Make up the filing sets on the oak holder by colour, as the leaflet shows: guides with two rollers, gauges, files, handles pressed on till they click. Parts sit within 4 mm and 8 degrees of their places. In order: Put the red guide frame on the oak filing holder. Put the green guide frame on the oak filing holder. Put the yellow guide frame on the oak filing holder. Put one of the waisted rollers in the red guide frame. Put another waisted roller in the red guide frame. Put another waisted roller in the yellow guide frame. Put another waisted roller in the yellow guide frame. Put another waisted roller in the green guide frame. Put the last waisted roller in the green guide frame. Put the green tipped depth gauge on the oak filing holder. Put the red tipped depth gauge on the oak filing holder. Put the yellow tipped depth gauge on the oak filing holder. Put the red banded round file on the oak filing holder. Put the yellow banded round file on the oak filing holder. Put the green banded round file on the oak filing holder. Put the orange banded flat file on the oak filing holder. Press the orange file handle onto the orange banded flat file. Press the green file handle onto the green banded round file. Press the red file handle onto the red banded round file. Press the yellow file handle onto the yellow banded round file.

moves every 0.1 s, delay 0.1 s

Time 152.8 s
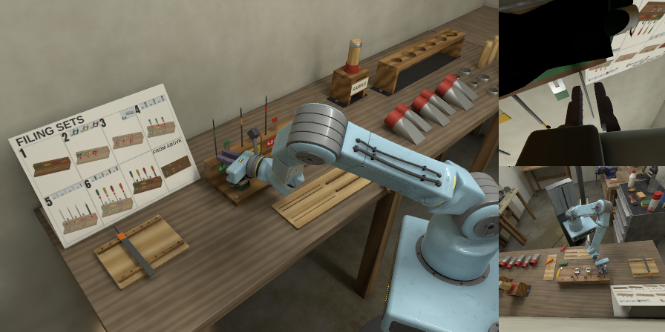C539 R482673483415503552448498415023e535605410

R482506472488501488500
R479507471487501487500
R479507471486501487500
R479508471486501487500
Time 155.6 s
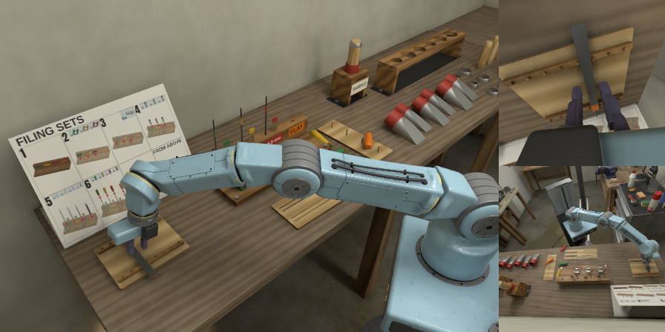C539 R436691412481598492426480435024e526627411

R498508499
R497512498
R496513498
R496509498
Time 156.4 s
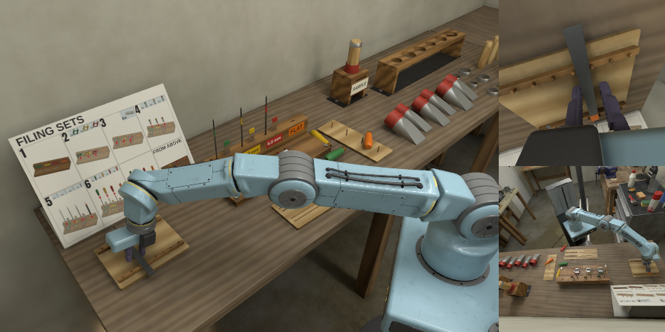C539 R434696411481598492426480435024e524635411

R500500500500500500476
R500500500
hold
hold
hold
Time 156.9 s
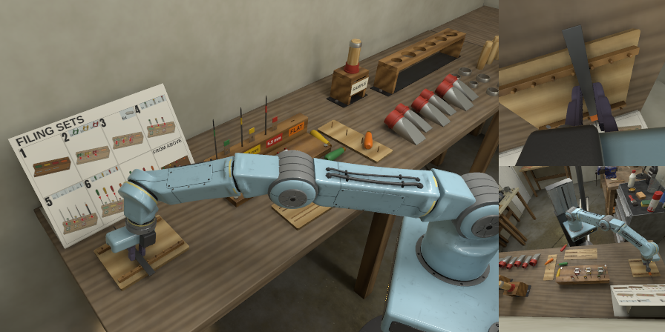C539 R434696411481598492426480435015e524635411

hold
hold
hold
R501488500
R503475500
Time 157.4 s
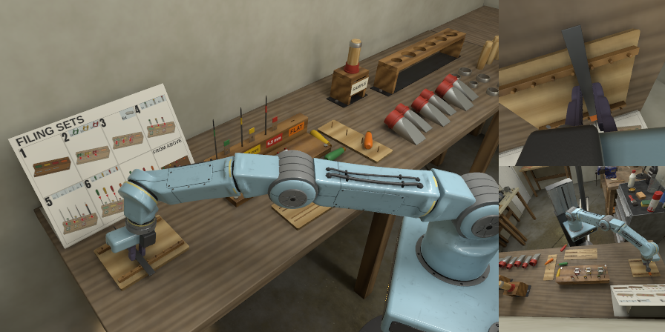C539 R434696411481598492426480435015e524635411

R504464500
R505463499
R505462499
R505461500
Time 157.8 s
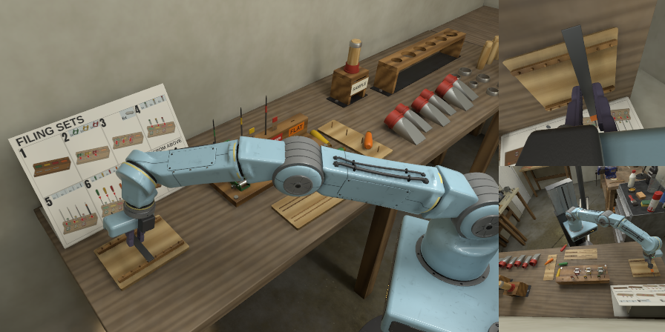C539 R436681411481598492426480435015e526625411

R505462501
R507463504501500500500
R511467510503500502500
R516472518505500504500e521453496
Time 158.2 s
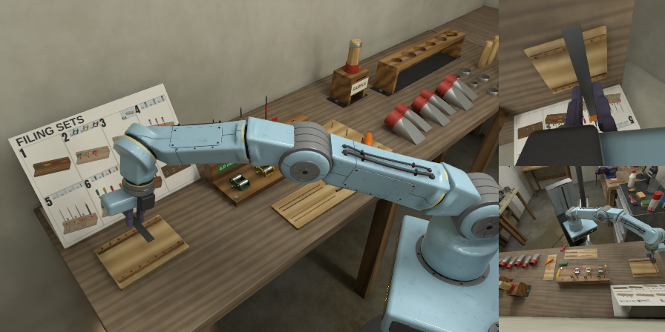C539 R438665412480598493426480435015e529617411

R521479526507500506500e527449496
R524485530508500507500e529451499
R527487535509500508500e531454501
R530486539510500509500
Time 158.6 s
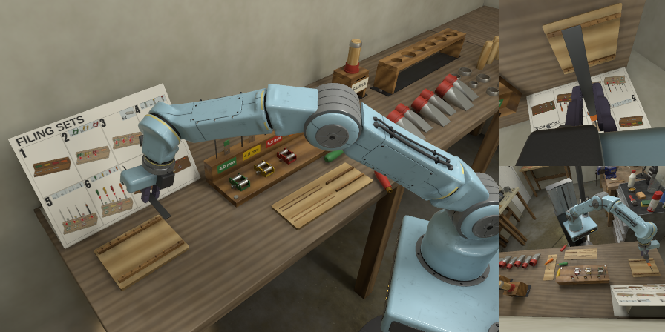C539 R448657424471596503428480433015e540596410

R532486542512500509500
R532485543512500509500
R532486543511500510500
R533486543511501510500
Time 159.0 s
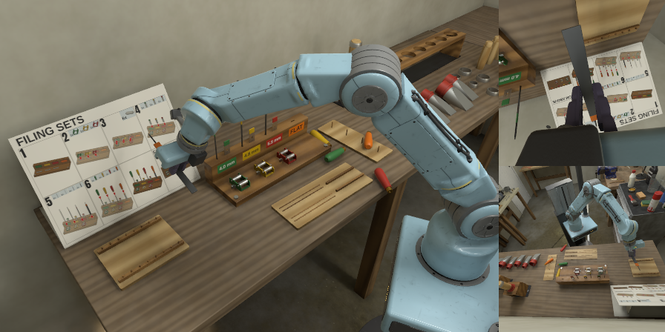C539 R461651442458589519431482430015e554579412

R533485543512501510500
R532485543512500510500
R533486543511500509500
R533486542511500509500
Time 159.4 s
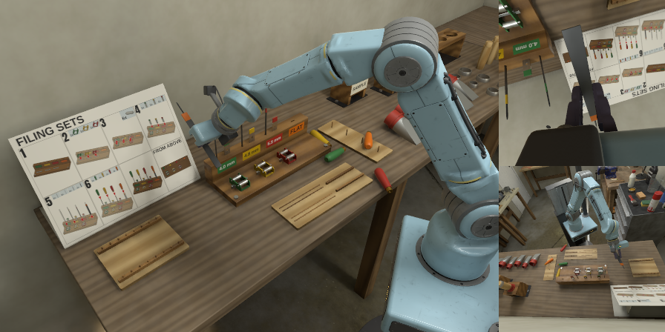C539 R475645461445577533433484427015e568568415

R532488542512500510500
R532492543512500510500
R533496543512500510500
R533499543512500510500
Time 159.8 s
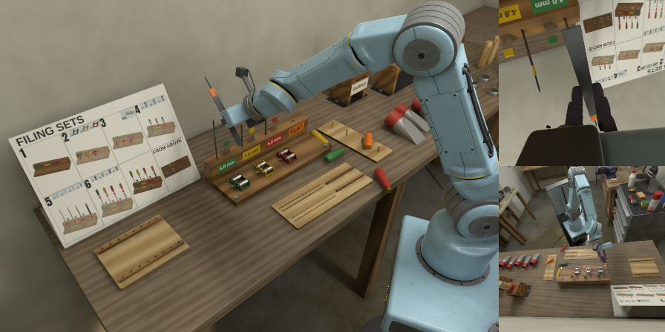C539 R490640480435561545436487425015e577563418

R533502542511500510500
R534503544512500510500
R534503543512500510500e498505524
R533503542512500510500e497507528
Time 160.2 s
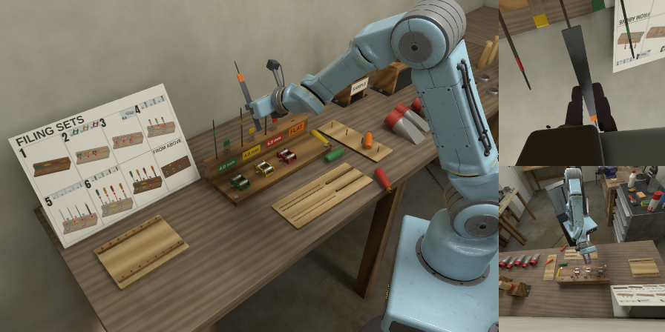C539 R504641499427542554437490423015e579563425

R534502543512500511500
R534503543512500511500
R534502543512500510500
R534502542512500510500
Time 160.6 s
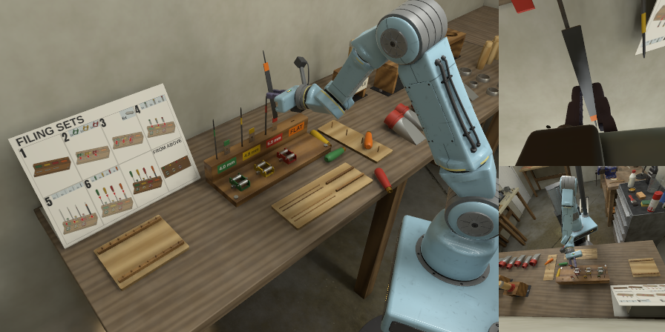C539 R519642517422520560438494422015e577567438

R532504540511500510500
R530507538511500509500
R525512531509500508500
R518520521506500506500
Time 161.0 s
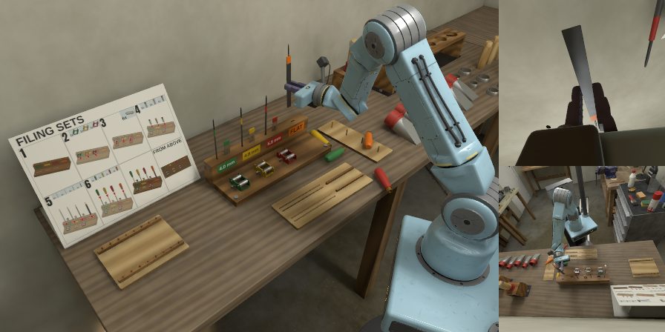C539 R532644535421499562438498421015e575576456

R510526511504500503500
R504528504
R501525501
R499516500
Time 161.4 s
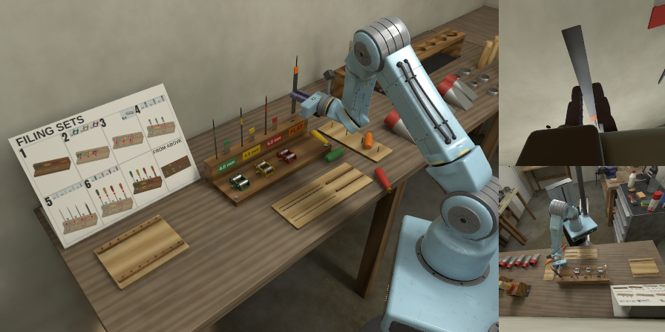C539 R536656539422493562438499421015e574586469

R500508500
hold
hold
hold
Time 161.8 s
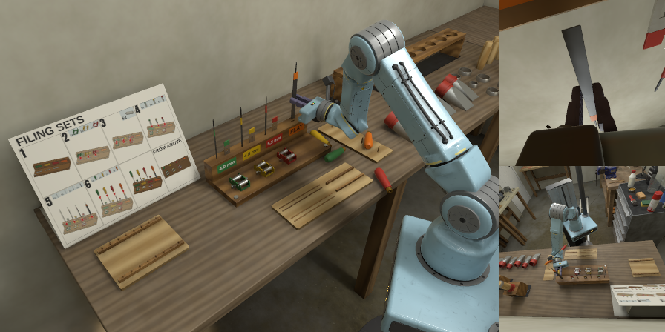C539 R536659539422493562438499421015e573590471

R502503502497501504500
R504507503494501507500
R504507503495501507500
R503505502497500504500
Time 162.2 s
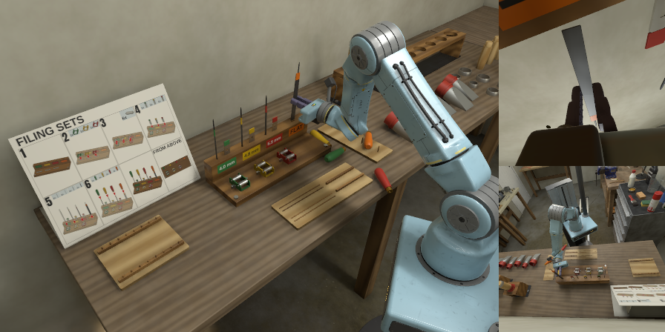C539 R537661540423491563438491422015e574591473

R501503502
R500501503
R500501502
R500501500502500499500
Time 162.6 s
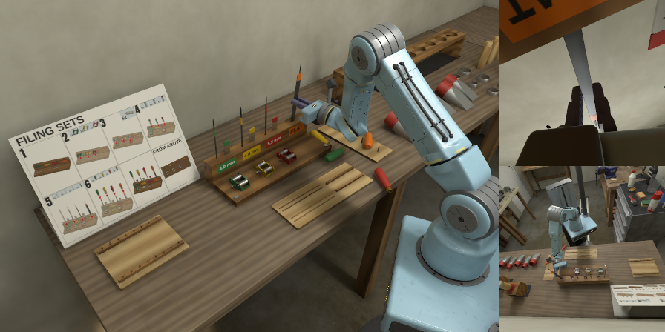C539 R538662541423491563438488422015e575592475

R497501497505500495500
R495501495507501492500
R496500496505500494500
R499500499502500498500
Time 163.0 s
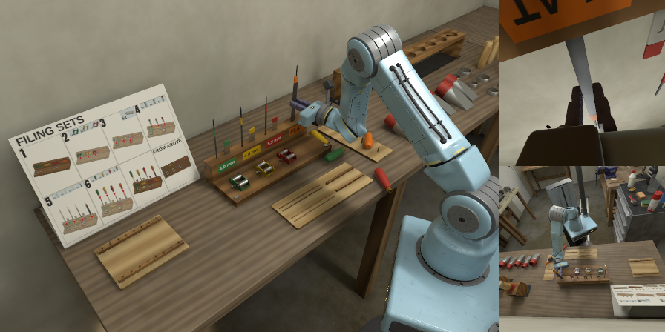C539 R536662539422492563437499422015e572592474

hold
hold
R500502500
R500505499
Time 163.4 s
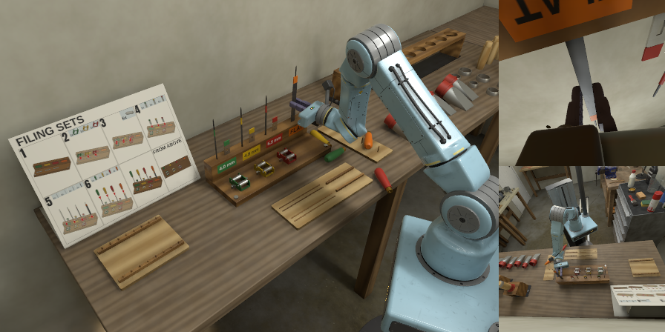C539 R536662539422492562437500422015e572592473

R500510500
R500515500e501510510
R499519500
R500519500
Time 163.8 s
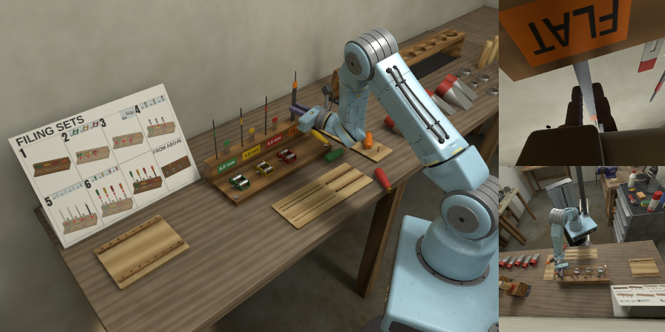C539 R536668539422492563437500422015e572595476

R500519500
R500517500
R500512500
R500507500
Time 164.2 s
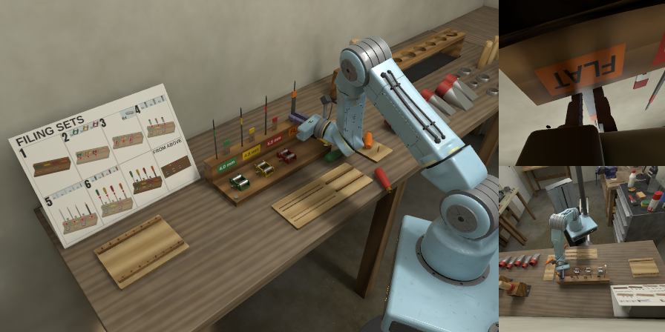C539 R536675539422492562437500422015e571602480

hold
hold
hold
R500500500500500500510
R500500500500500500508
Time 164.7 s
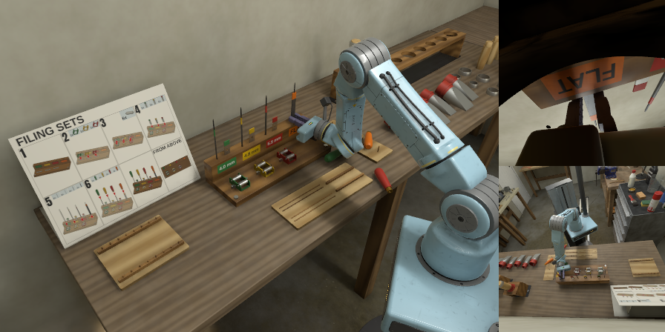C539 R536676539422492563437500422015e571603481

hold
hold
hold
R501500501
R502500502
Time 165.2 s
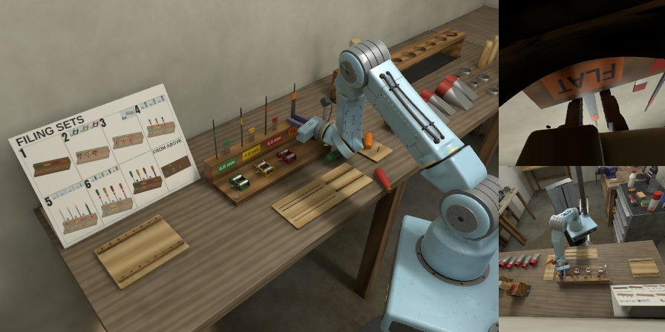C539 R536676539422492563437500422023e571603481

hold
hold
hold
R502499499
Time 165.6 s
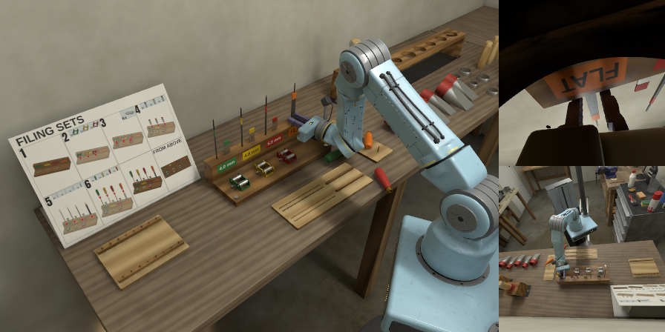C539 R537676540422492563437500422023e571603482

R504498496
R510497492
R515496489499501500512
R520496487497503499500
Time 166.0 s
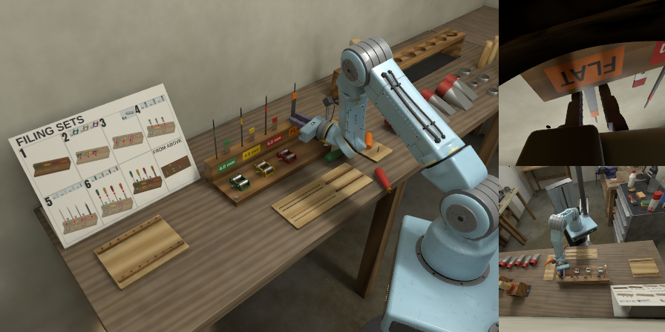C539 R539676538422492563437500422023e572602482

R523497487495505498500
R525501490492509497500
R524505494490512497500
R523506495489513497500
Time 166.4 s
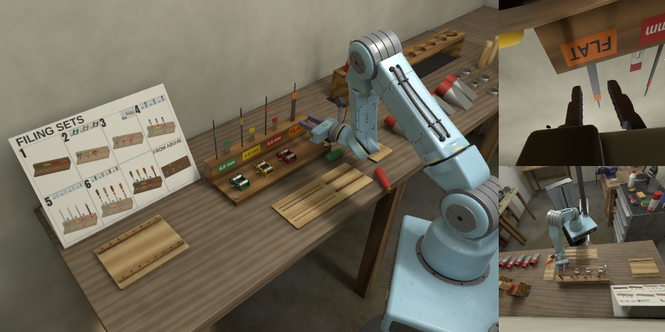C539 R549675533428500569431496428035e575596479

R524506496488513496500
R524506495488513496500
R525506494488514496500
R525507494488514496500e503485487
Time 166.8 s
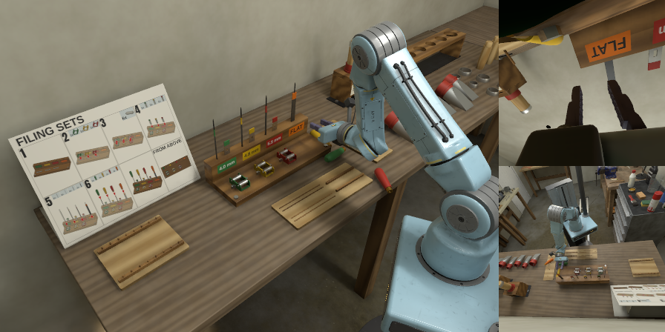C539 R559677531442516580418489443035e575591474

R524506494489513496500
R525506494488513496500
R525507493488513496500
R524506493489513496500
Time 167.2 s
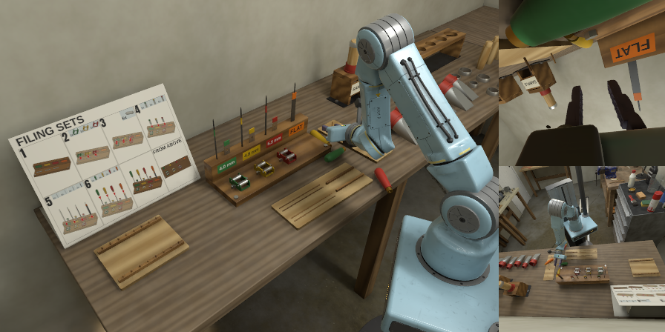C539 R570680528461534586408486463035e576584469

R525507493488514496500
R524506493488514496500
R524506493488513496500
R525506492488513496500e506489490
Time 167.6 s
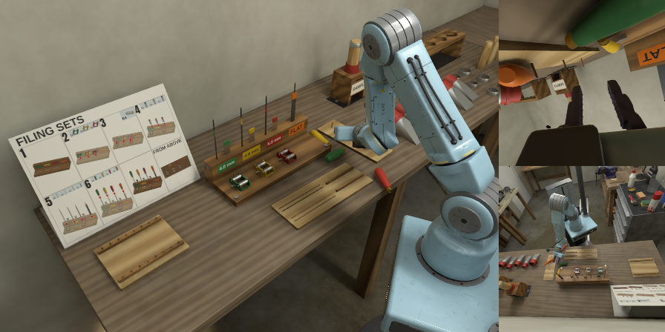C539 R581683525480550584402487485035e577580463

R525506492488513496500e506491491
R525506492488514496500e504492492
R524506492488514496500
R524506493489513496500
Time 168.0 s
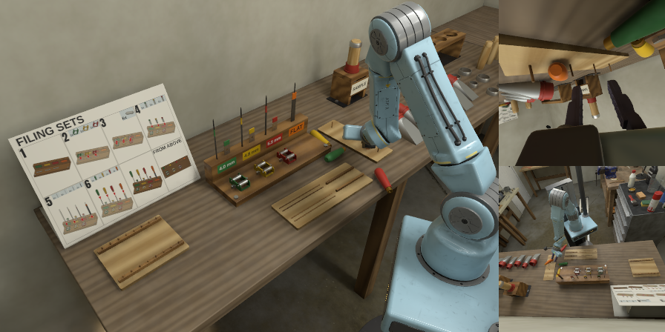C539 R592686522500565576401492506035e579576459

R522507494490511496500
R515509499493508498500
R509510504496504499500
R504507505
